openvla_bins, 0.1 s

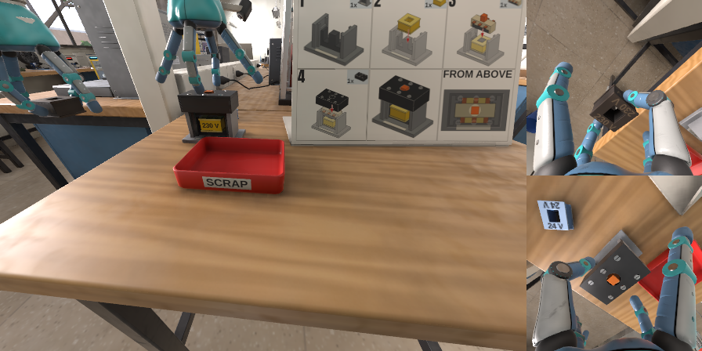R -99 -168 318, 0 82 57, -10 56 -82, 72, tips 0 -43 123, 91 0 113, 0 43 123, -90 0 114. L -353 -122 302, -1 82 57, 20 -55 81, 38, tips 0 26 123, 75 0 122, 0 -26 123, -75 0 122. Base. Head -12 34. Camera 146, 0 -82 -57

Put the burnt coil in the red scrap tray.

141 125 117 128 128 128 146 128 128 128 130 128 126 128 128 128 129 128 128 149 129 121 128 146 141 48 128 128 128 128 128 128 128 128 128 128 128 128 128 128 128 128 128
